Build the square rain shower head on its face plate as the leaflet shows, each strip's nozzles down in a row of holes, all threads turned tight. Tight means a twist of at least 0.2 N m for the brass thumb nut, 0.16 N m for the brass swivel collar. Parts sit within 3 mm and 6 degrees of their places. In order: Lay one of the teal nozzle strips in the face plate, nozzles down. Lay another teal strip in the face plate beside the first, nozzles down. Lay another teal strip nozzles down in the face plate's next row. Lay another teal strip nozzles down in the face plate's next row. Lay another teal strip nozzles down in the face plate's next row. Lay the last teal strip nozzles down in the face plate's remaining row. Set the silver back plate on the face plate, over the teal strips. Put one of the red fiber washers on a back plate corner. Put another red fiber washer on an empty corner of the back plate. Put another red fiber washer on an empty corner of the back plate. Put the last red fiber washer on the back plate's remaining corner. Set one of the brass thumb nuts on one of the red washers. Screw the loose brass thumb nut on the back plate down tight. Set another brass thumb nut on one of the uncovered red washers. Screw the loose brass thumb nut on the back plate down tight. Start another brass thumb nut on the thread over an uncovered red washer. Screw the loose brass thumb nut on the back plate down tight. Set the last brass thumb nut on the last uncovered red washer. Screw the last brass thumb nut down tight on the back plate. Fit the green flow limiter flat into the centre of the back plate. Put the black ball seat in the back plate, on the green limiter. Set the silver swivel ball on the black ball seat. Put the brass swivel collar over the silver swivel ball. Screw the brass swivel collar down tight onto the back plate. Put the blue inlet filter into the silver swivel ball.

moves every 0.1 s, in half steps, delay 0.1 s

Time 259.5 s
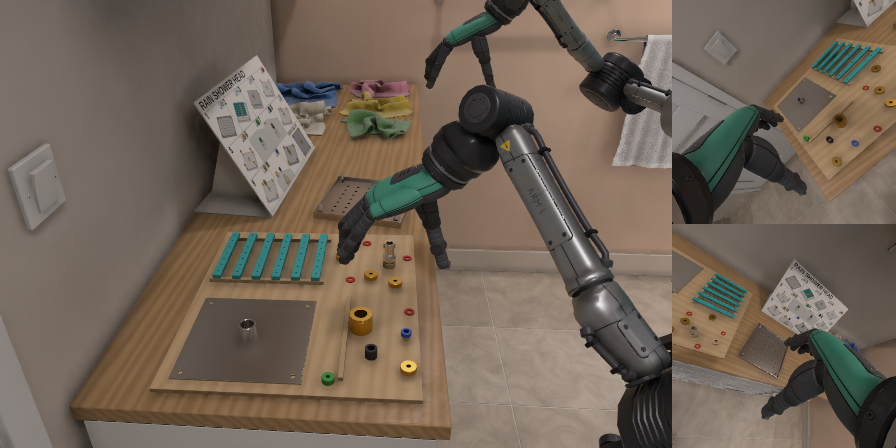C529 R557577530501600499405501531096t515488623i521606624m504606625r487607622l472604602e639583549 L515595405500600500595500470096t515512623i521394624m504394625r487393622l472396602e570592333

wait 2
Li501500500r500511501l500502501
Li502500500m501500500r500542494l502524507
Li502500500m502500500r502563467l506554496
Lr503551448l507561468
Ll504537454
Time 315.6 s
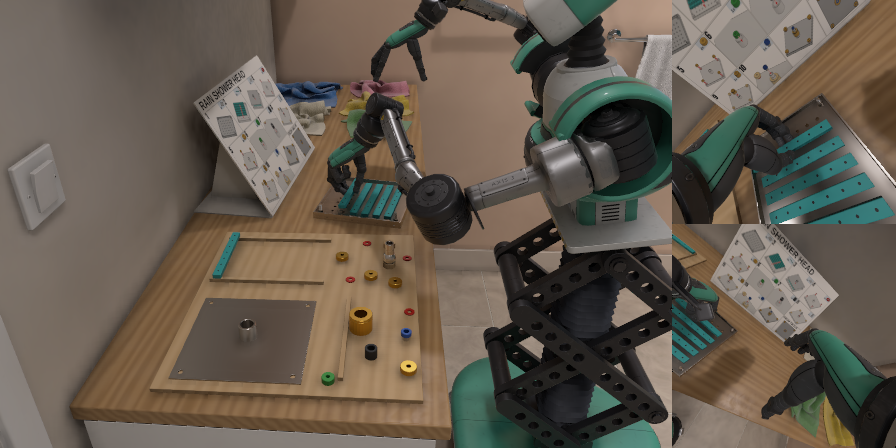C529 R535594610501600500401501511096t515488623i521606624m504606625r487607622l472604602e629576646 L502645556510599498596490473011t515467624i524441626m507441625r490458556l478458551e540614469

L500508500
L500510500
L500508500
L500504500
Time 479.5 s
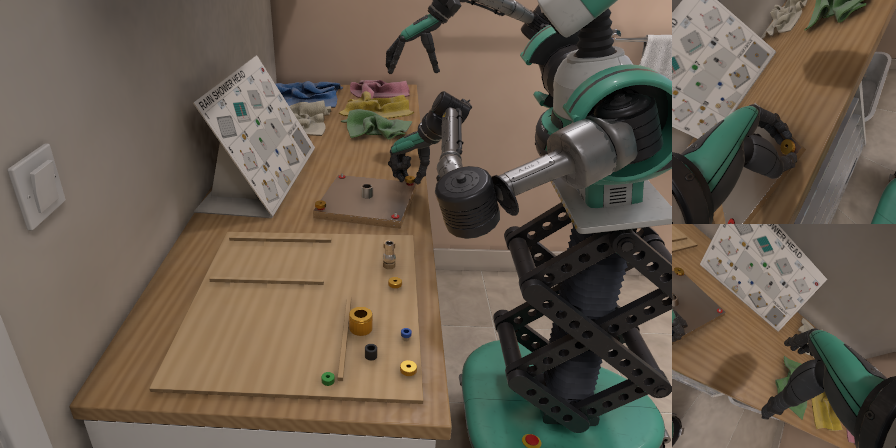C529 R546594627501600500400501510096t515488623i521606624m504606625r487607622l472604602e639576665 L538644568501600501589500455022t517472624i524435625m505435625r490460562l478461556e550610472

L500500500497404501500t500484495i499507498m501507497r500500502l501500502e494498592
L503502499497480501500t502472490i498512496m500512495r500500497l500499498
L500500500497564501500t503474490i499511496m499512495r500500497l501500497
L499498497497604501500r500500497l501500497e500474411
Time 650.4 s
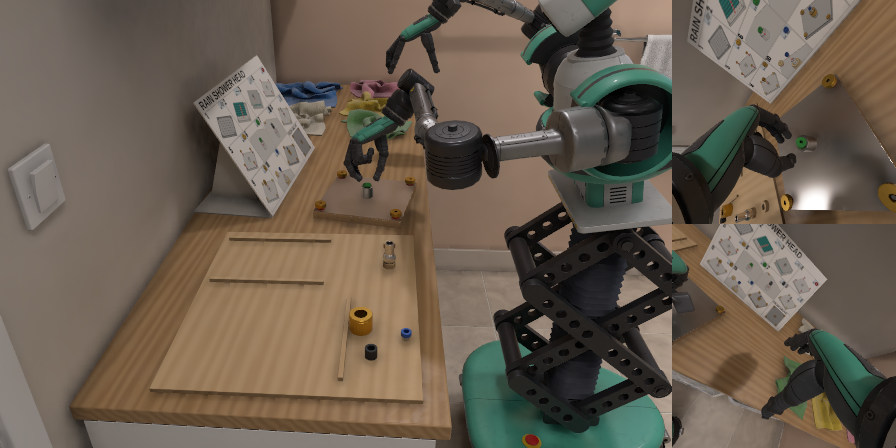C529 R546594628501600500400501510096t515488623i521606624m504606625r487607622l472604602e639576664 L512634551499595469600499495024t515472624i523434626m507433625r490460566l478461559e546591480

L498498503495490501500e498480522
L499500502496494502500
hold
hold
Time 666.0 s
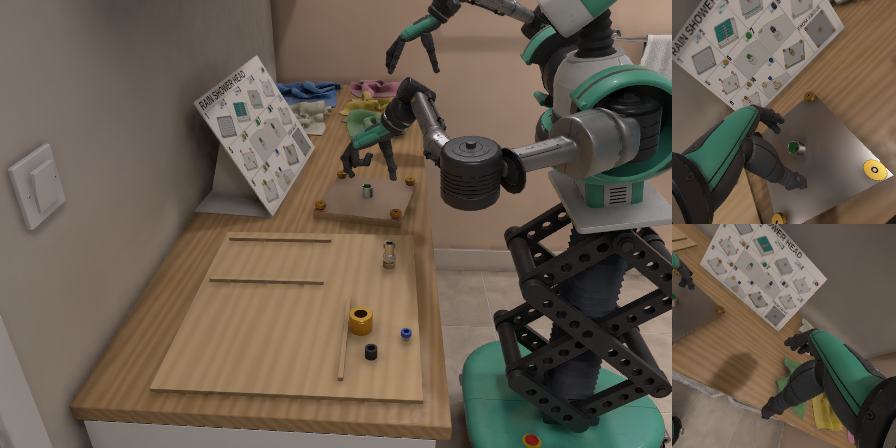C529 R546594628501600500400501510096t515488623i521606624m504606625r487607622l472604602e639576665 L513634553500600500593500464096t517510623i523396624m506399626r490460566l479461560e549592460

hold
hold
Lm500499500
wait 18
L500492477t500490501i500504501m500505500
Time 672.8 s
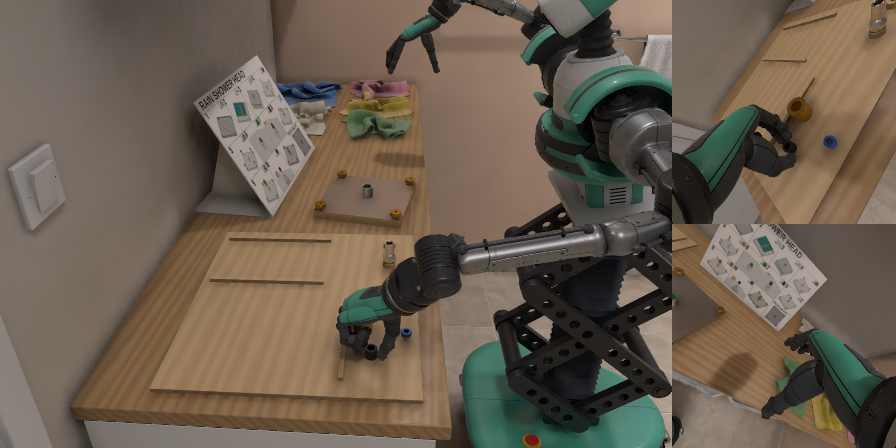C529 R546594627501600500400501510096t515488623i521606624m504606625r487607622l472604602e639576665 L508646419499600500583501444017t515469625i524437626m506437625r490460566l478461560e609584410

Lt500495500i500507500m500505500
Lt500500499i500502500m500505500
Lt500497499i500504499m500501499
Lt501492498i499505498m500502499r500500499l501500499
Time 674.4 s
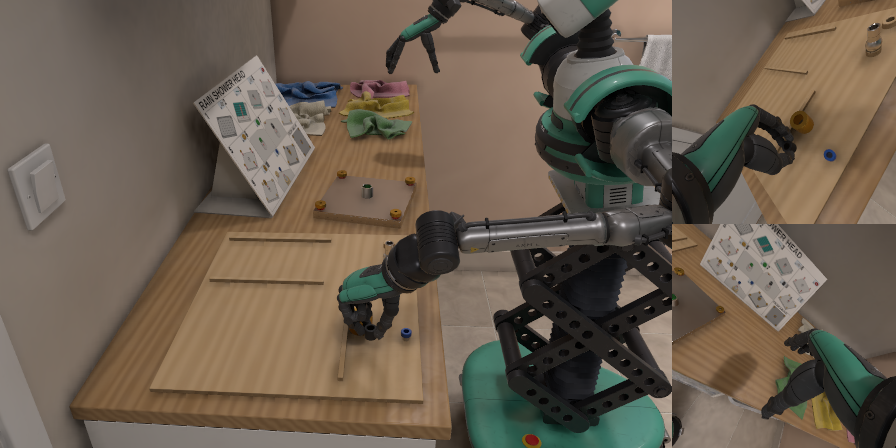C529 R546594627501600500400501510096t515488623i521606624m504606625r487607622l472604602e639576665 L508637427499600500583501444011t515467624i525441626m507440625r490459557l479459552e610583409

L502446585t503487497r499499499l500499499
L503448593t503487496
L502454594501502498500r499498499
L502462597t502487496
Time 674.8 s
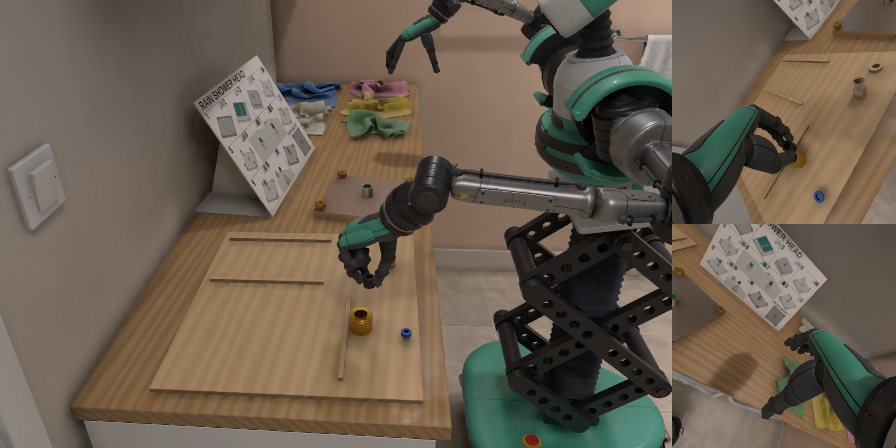C529 R546594628501600500400501510096t515488623i521606624m504606625r487607622l472604602e639576665 L508627444499600500583501444011t516467625i525441626m507440625r490458556l478458551e609583410

L501470599
L502474602
L501478603e452506511
L501484603e447500515
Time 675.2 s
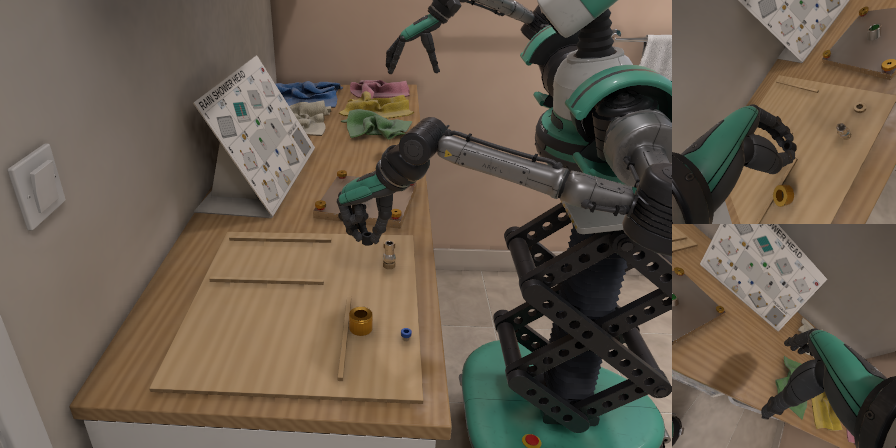C529 R546594627501600500400501510096t515488623i521606624m504606625r487607622l472604602e639576665 L508620468500600500583500444011t516467625i525440626m507440625r490457556l478458551e599585412

L503490604
L503496604
L503500604
L503502604
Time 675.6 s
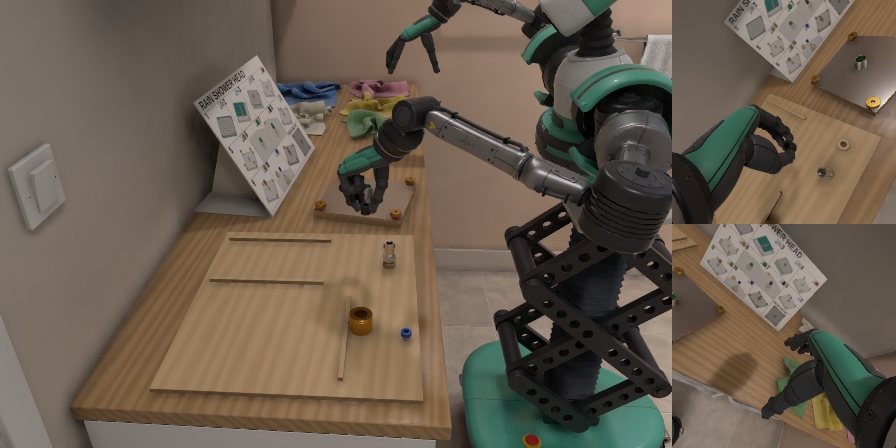C529 R546594627501600500400501510096t515488623i521606624m504606625r487607622l472604602e639576664 L508619491500600500583500444011t516467625i525440626m507440625r490457556l478458551e585586417

L501506603
L503510604e432502548
L503514604
L502518602
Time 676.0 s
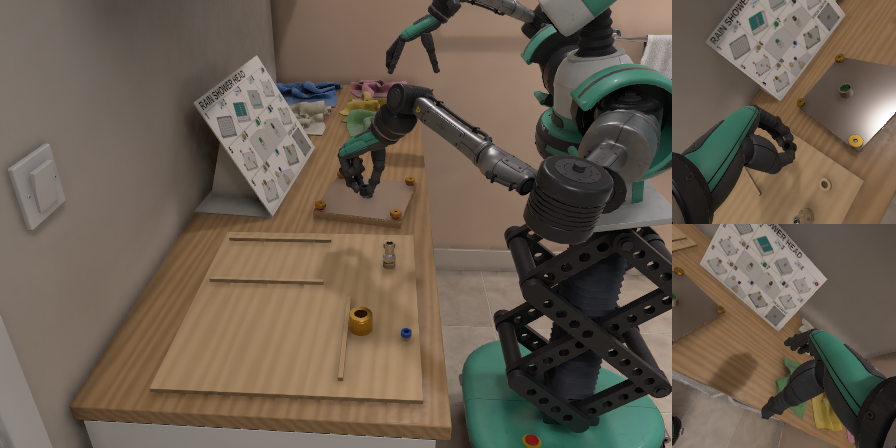C529 R546594627501600500400501510096t515488623i521606624m504606625r487607622l472604602e639575664 L508621514500600500583500444011t516467625i525440626m507440625r490457556l478458551e570587427

L502524602
L501526599
L502530597e448508571
L503534593
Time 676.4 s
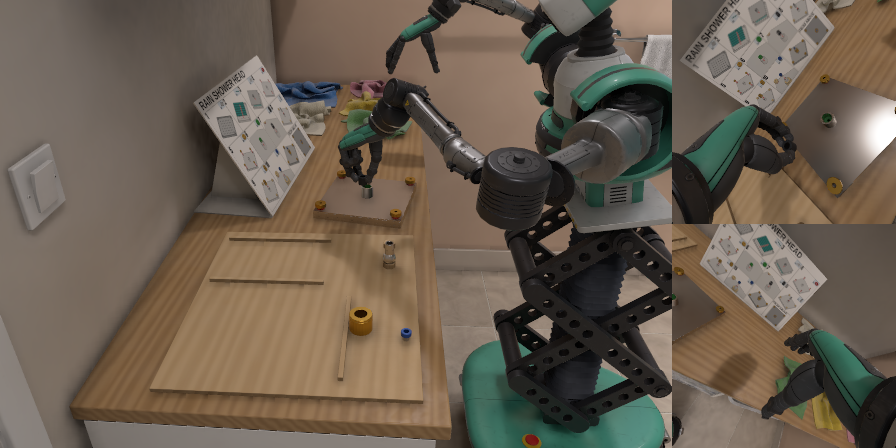C529 R546594627501600500400501510096t515488623i521606624m504606625r487607622l472604602e639576664 L508627536500600500583500444011t516467625i525440626m507440625r490457556l478458551e557590443

L501534575
L501530552
L501522529
hold
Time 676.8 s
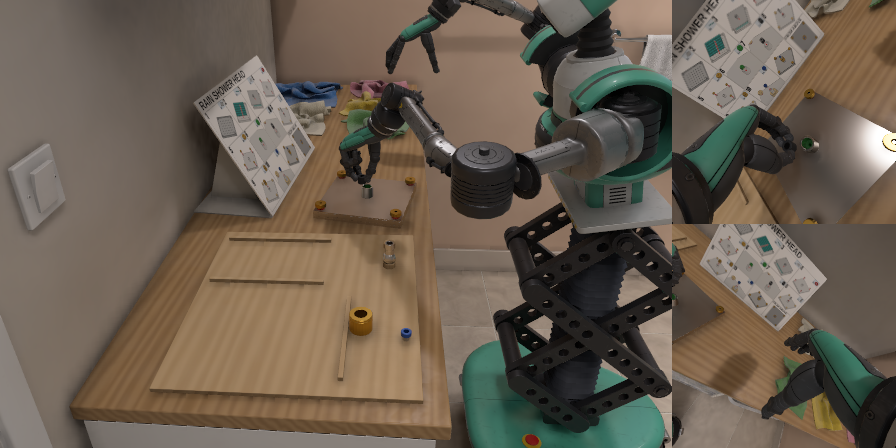C529 R546594628501600500400501510096t515488623i521606624m504606625r487607622l472604602e639576665 L509634549500600500583500444011t516467625i525440626m507440625r490457556l478458551e552593453

L500500500
hold
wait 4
L502500501
L504502505
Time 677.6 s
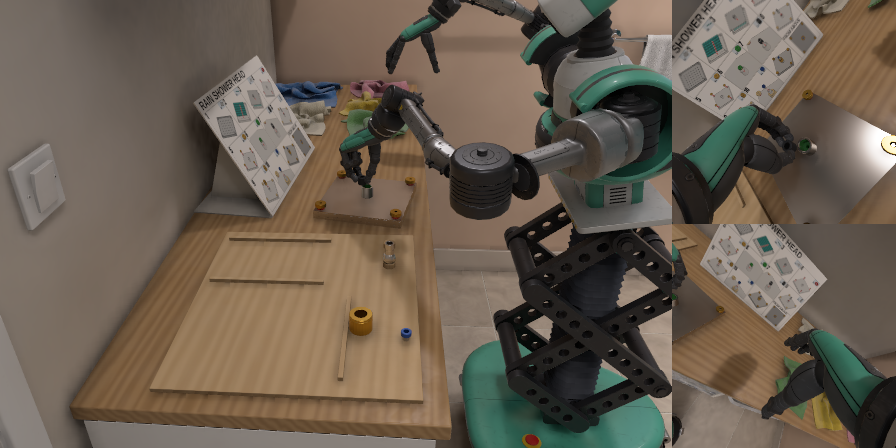C529 R546594628501600500400501510096t515488623i521606624m504606625r487607622l472604602e639576665 L509634549500600501583500444011t516467625i525440626m507440625r490457556l478458551e552593453

L507502509
L507502509
L508502507
L508504507
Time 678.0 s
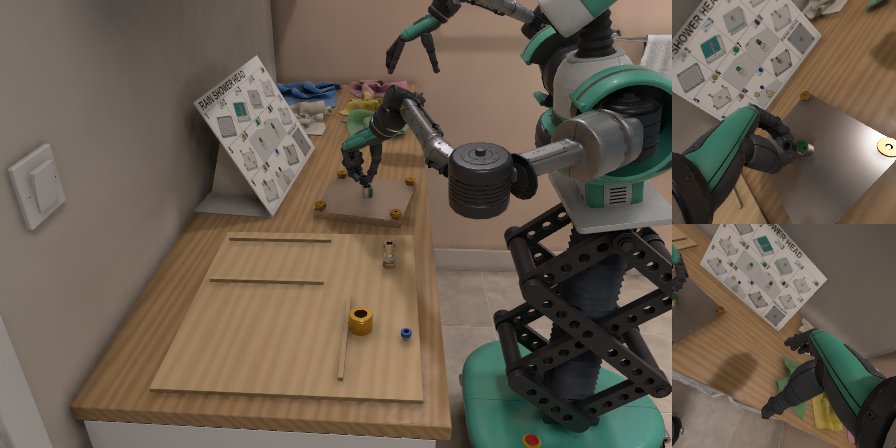C529 R546594628501600500400501510096t515488623i521606624m504606625r487607622l472604602e639576665 L510635551500600501583500444011t516467625i525440626m507440625r490457556l478458551e551593454

L507504509
L507502509i498508497m499506497
L506504506498500499500
L505508503
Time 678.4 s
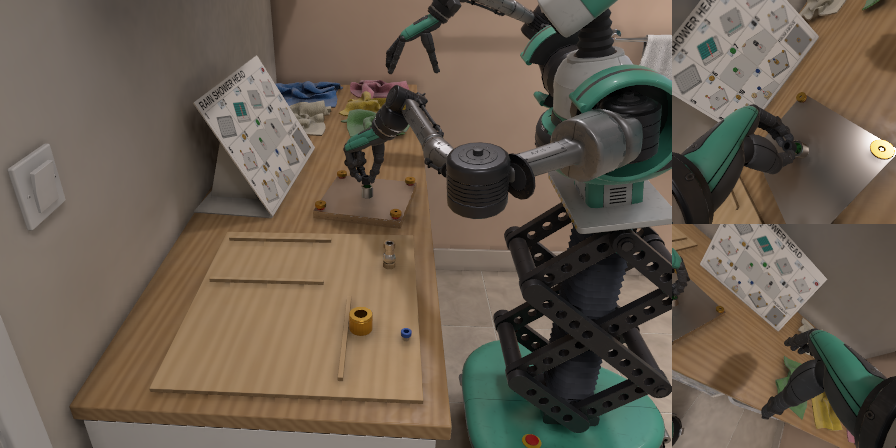C529 R546594628501600500400501510096t515488623i521606624m504606625r487607622l472604602e639576664 L511635552500600501583500444011t516467625i525440626m506440625r490457556l478458551e551593455

L502510501
L500510500
L500510500
L500510500
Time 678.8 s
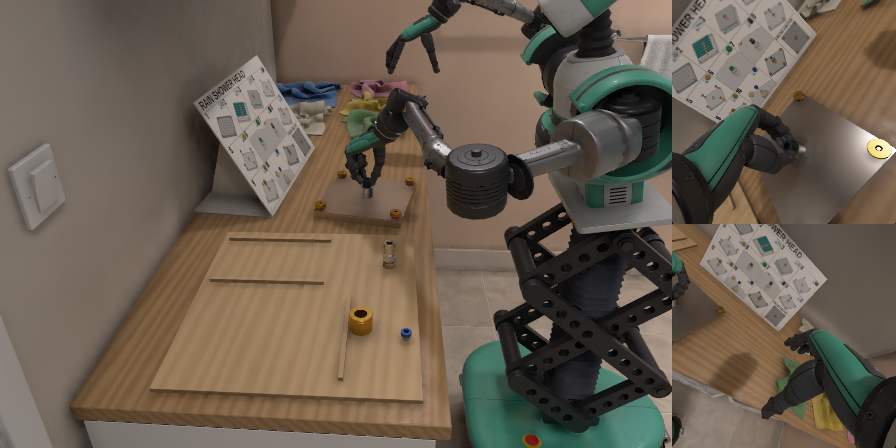C529 R546594627501600500400501510096t515488623i521606624m504606625r487607622l472604602e639576664 L512638553500600500583500444011t516467625i524440626m506441625r490457556l478458551e551595456

L500506500
hold
hold
Lt500494498i499504499m500502499
Lt500501500i500501500m500501500
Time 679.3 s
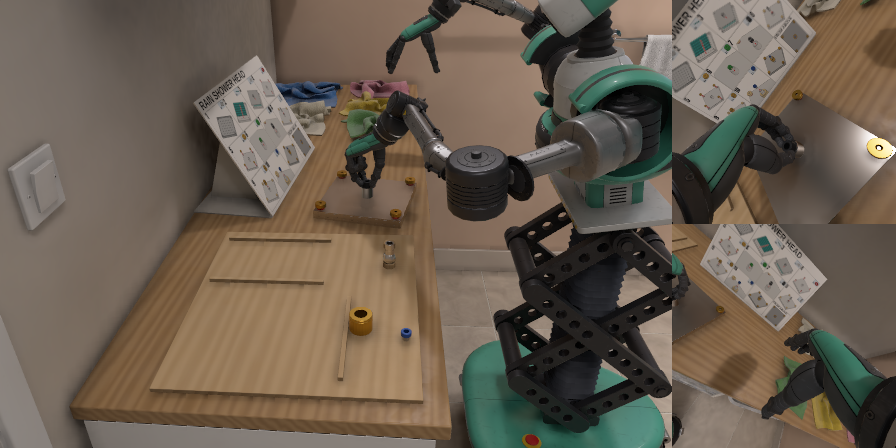C529 R546594627501600500400501510096t515488623i521606624m504606625r487607622l472604602e639576664 L511639553500600500583500444011t516467625i524441626m506441625r490457556l478458551e551595456

Li500499500m500499500
Lt500501500i500498500m500498500
Lt500501500i500497500m500497500
L500502500t500502500i500496500m500497500
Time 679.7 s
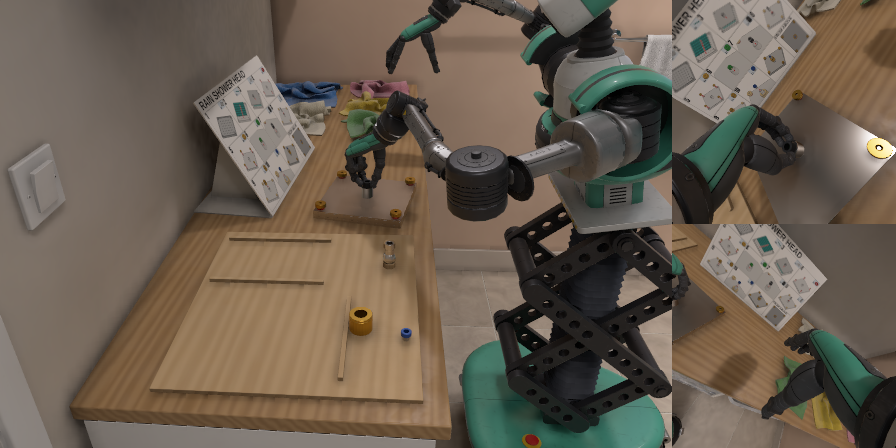C529 R546594628501600500400501510096t515488623i521606624m504606625r487607622l472604602e639576665 L512639553500600500583500444015t515469625i524439626m506440625r490457556l478458551e551595456

Lm500496500
hold
Lm500496501
hold
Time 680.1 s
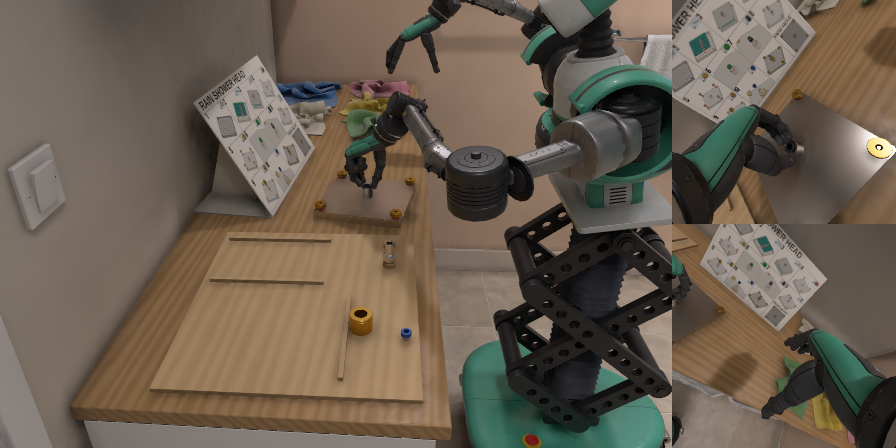C529 R546594628501600500400501510096t515488623i521606624m504606625r487607622l472604602e639576664 L512639553500600500583500444020t515471625i524436626m506436624r490457556l478458551e551595456

L500494500
L500486500m500501500r500501502l500501502
L500482500r500501504l500501503
Li499500500r501503505l501502506
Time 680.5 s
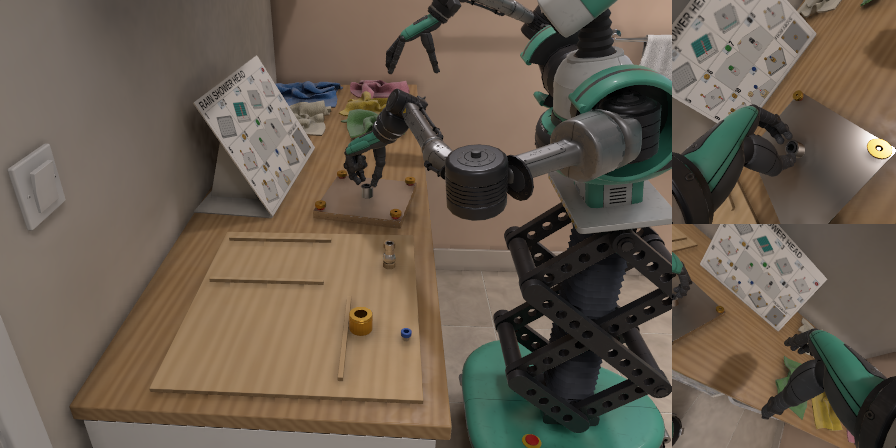C529 R546594628501600500400501510096t515488623i521606624m504606625r487607622l472604602e639576665 L511637553500600500583500444020t515471625i524436626m506436625r490458558l478459552e551594456

Lr500501506l500501504
Ll500500502
Lr500500504l500500502
L502490489t500501500i500498500m501498501r500500502
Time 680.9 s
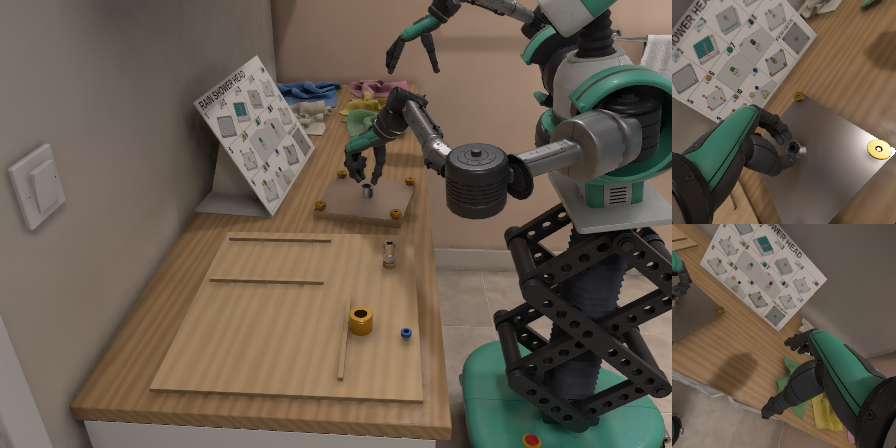C529 R546594628501600500400501510096t515488623i521606624m504606625r487607622l472604602e639576665 L511637553500600500583500444020t515471625i523436626m506436625r490460564l478460556e551594456

L504474474r500500502e508482475
L504458454l501500502
L507446434m500499500
L509448419
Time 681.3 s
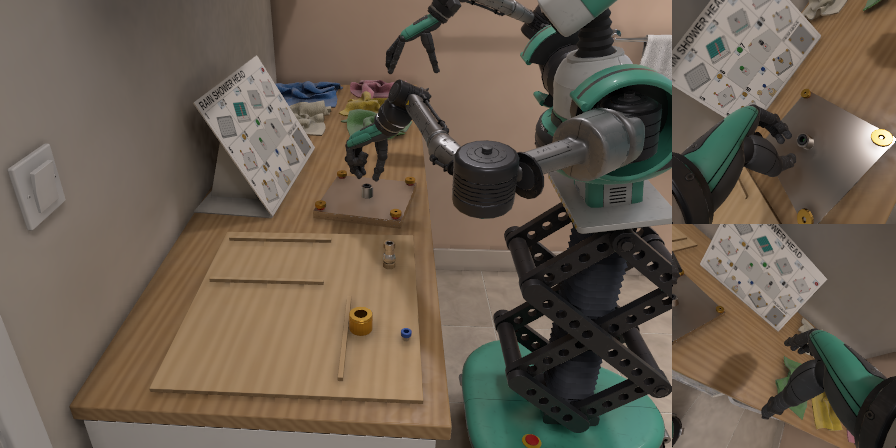C529 R546594628501600500400501510096t515488623i521606624m504606625r487607622l472604602e639576664 L513628543500600500583500444023t515472625i524434626m507434626r490460566l479460559e554590447

L511456408l500501501
L511470404
L510486401e565488423
L510502398e573492425
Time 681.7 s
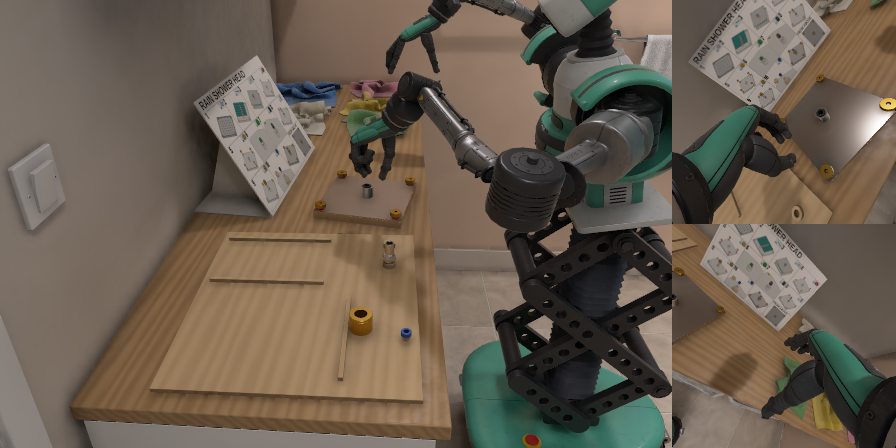C529 R546594628501600499400501510096t515488623i521606624m504606625r487607622l472604602e639576664 L515622523500600500583500444023t515472625i524434626m507434626r490460566l478461560e567587431

L510514398e582498430
L510524401
L511528404
L512532407
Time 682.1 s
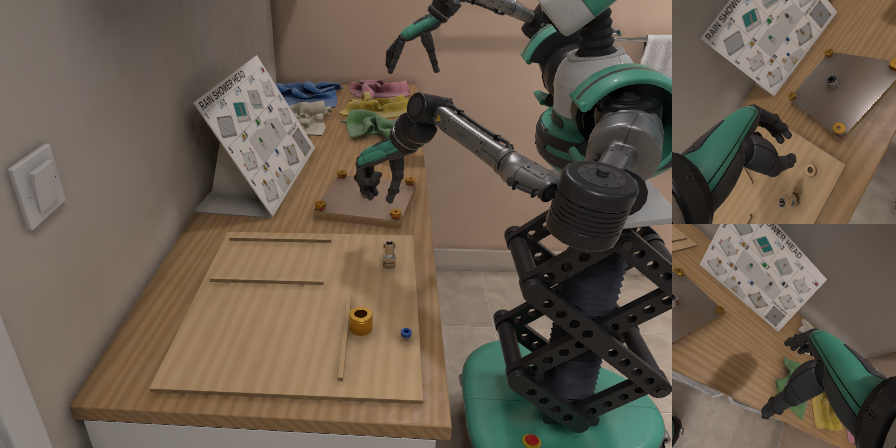C529 R546594627501600500400501510096t515488623i521606624m504606625r487607622l472604602e640575664 L518626501500600500583500444023t515472625i524434626m507434626r490460566l478461560e585587417

L510530410
L507526422500500500500
L505518442
L503510464
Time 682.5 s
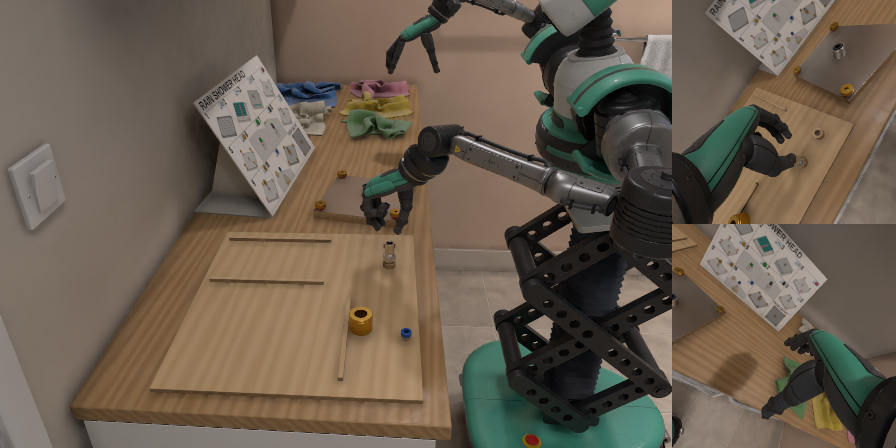C529 R546594627501600500400501510096t515488623i521606624m504606625r487607622l472604602e640575664 L519632484500600500583500444023t515472625i524434626m507434626r490460566l478461560e600585411

hold
L501500498
hold
hold
hold
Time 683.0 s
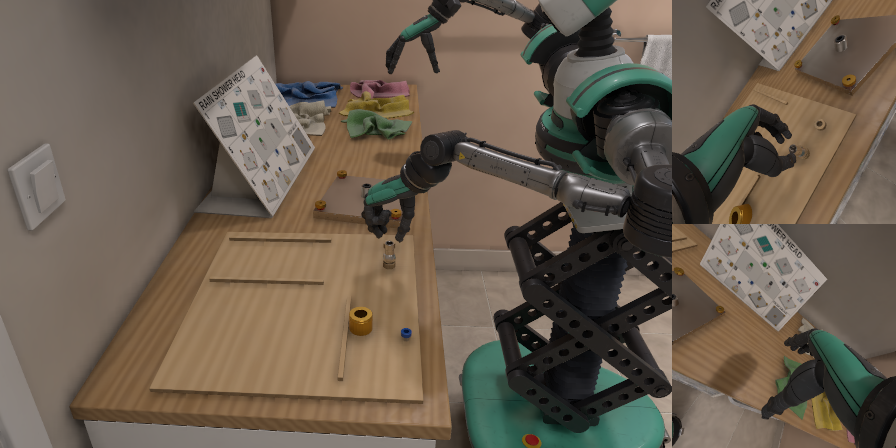C529 R546594627501600500400501510096t515488623i521606624m504606625r487607622l472604602e640575664 L520632482500600500583500444023t515472625i524434626m507434626r490460566l478461560e601585411

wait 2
L501510498
L502520497
L501522498
L500520500
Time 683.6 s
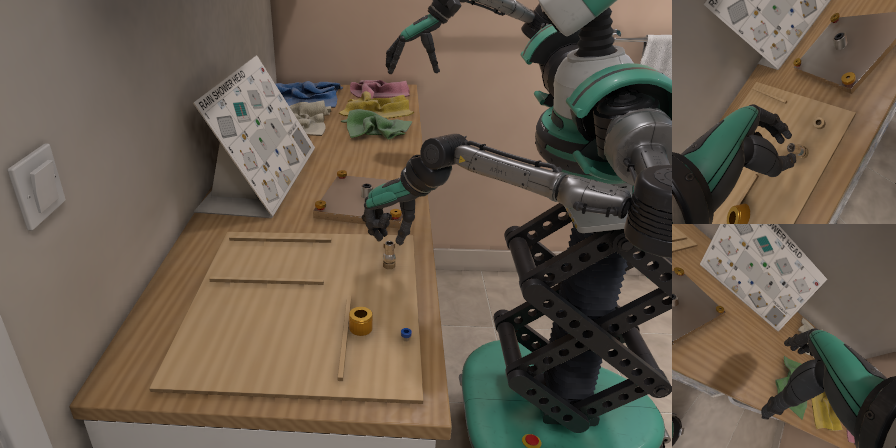C529 R546594627501600500400501510096t515488623i521606624m504606625r487607622l472604602e640575664 L520635482500600500583500444023t515472625i524434626m507434626r490460566l478461560e602585411

L500520500
L500518500
hold
L500502500
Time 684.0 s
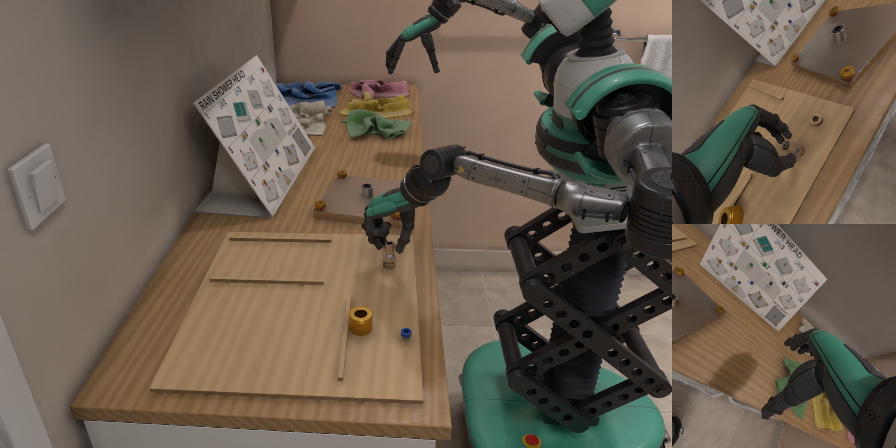C529 R546594628501600500400501510096t515488623i521606624m504606625r487607622l472604602e640575664 L520639482500600500583500444023t515472625i524434626m507434626r490460566l478461560e601586411

hold
Lt500493500i500506500m500506500
hold
Li500506500m500506500
Lt500494500i500506500m500506500
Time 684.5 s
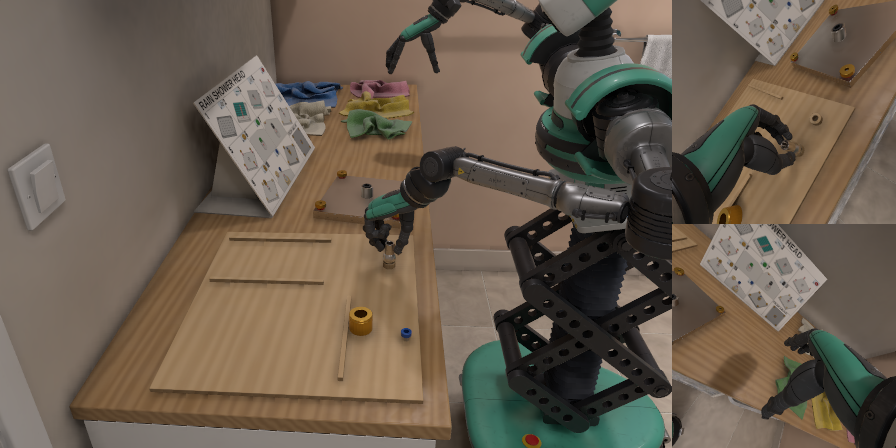C529 R546594628501600500400501510096t515488623i521606624m504606625r487607622l472604602e640575664 L520639482500600500583500444013t515467625i524439626m507439626r490460566l478461560e601586411

Lt500499499i500502499m500506499
Lt501491497i499504498m500504498l501500499
Lt502483493i499507497m499506496r500500497l501500497
Lt503476491i498510497m499508495
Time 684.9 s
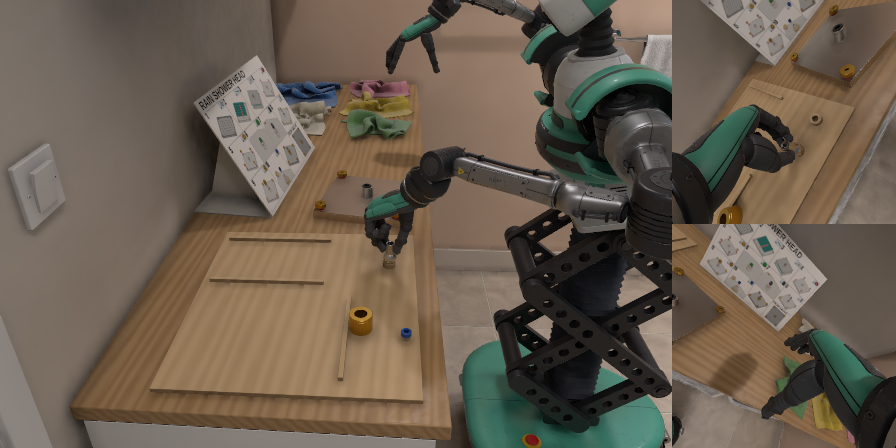C529 R546594628501600500400501510096t515488623i521606624m504606625r487607622l472604602e640575664 L520639482500600500583500444010t515466625i524441625m507441626r490460566l479461559e601586411

Lm499509495r500500497l501500497
Lt502480493i498512496r500500497l501499497
hold
Li497513495r500500497l500500498
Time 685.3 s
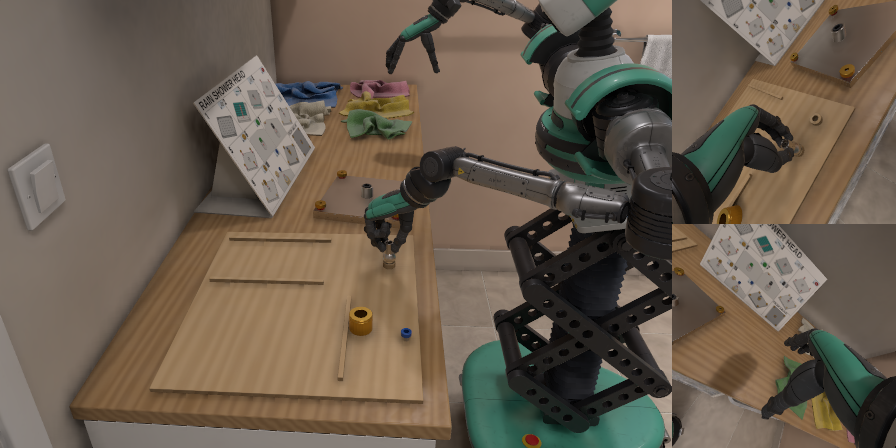C529 R546594628501600500400501510096t515488623i521606624m504606625r487607622l472604602e640575664 L520639482500600500583500444007t515463624i525440626m506442625r490460562l479461555e601586411

Lr500499497l500500498
L500492500
L500476500
L500464507r500499498l500499498
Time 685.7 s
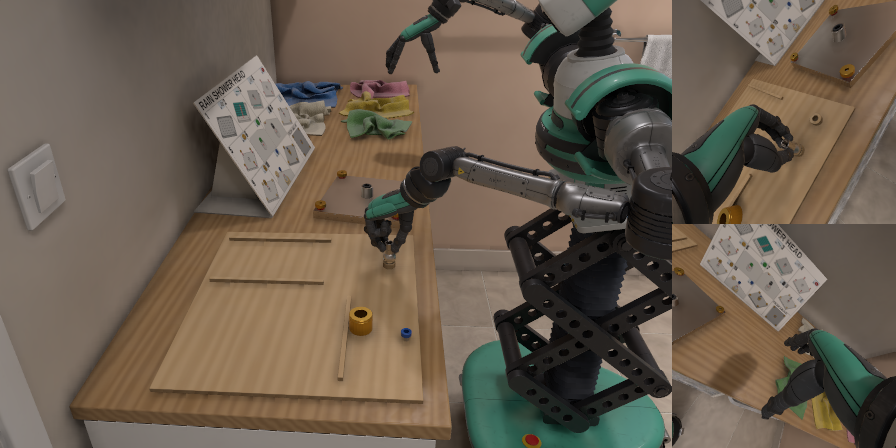C529 R546594627501600500400501510096t515488623i521606624m504606625r487607622l472604602e640575664 L520638482500600500583500444007t515463624i524440626m506442625r490459559l479460553e602585411

L498458522
L496450542
L494442564r499499499l500499499
L492438579e424500529
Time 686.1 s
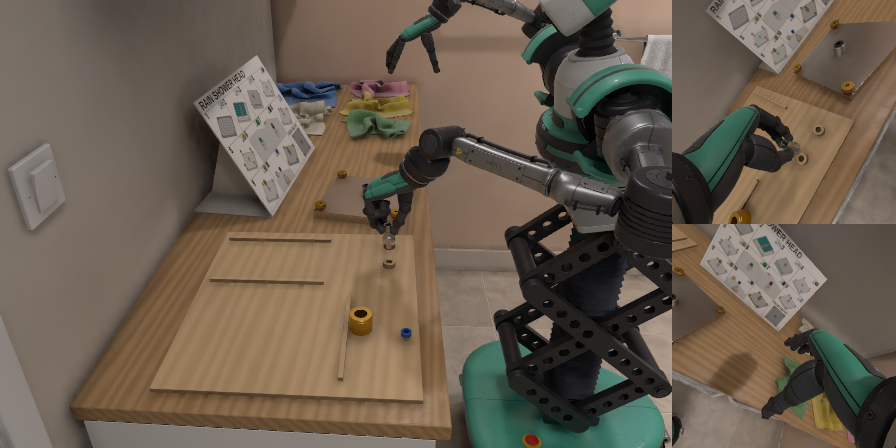C529 R546594627501600500400501510096t515488623i521606624m504606625r487607622l472604602e640575664 L519628489500600500583500444007t515463624i524440626m506442625r490458557l478460551e594586413

L491440588e417492537
L491450593e413494548
L490464599e411494559
L489480603e413496567
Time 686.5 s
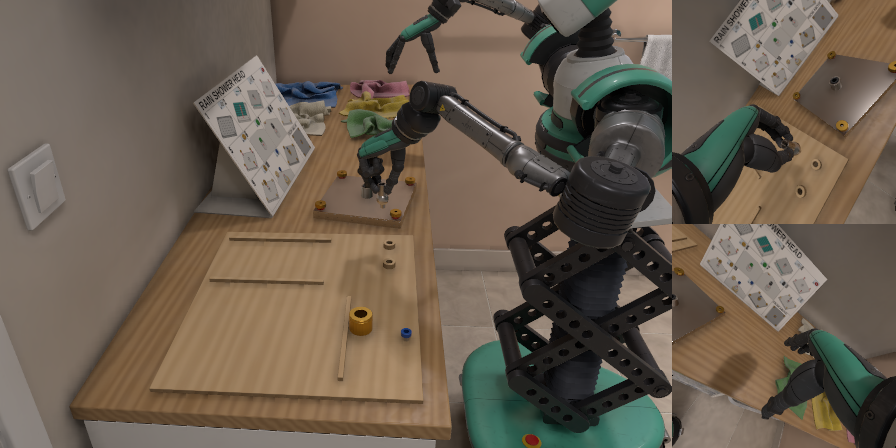C529 R546594627501600500400501510096t515488623i521606624m504606625r487607622l472604602e639575664 L517616508500600500583500444007t515463624i524440626m506442625r490458556l478459551e575585423

L488494605
L491508604
L492520603
L491532597
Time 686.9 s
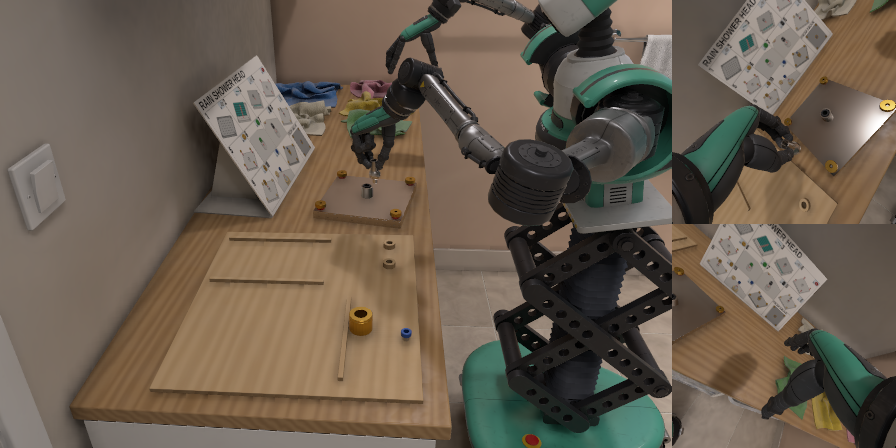C529 R546594628501600500400501510096t515488623i521606624m504606625r487607622l472604602e639576664 L514616531501600500583499444007t515463624i524440626m506442625r490458556l478459551e558585440

L491540593
L493538578e467510567
L495530558e478506548
L497518533
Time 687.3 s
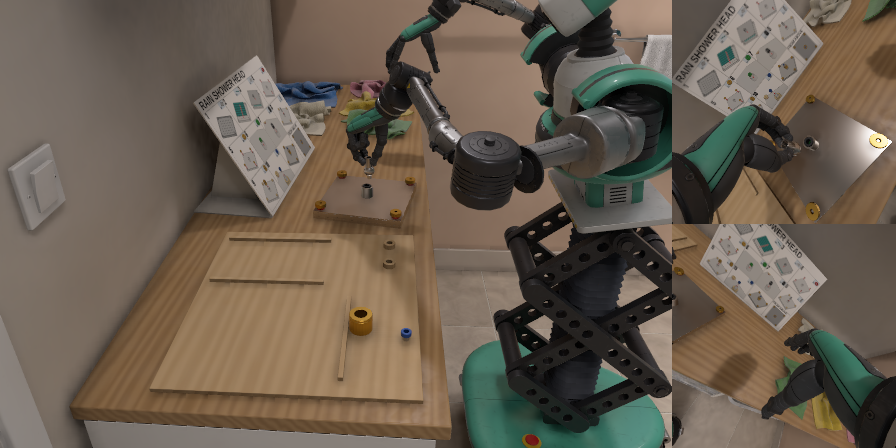C529 R546594628501600500400501510096t515488623i521606624m504606625r487607622l472604602e639576664 L512624550501600499583499444007t515463624i524440626m506442625r490458556l478459551e551588455

L498508511
L500500500
hold
hold
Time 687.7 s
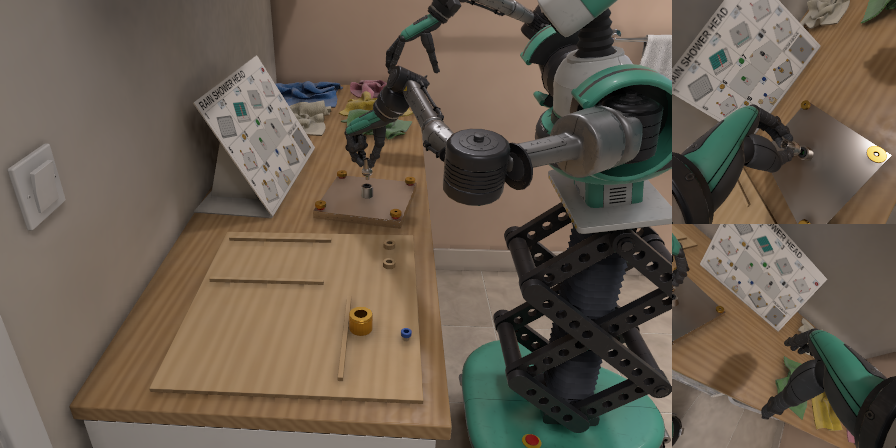C529 R546594627501600500400501510096t515488623i521606624m504606625r487607622l472604602e639576664 L512626553500600500583500444007t514463624i524440626m506442625r490458556l478459551e550588456

hold
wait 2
L500500500i498513495m500508497r500499499
L500506500
L500508500
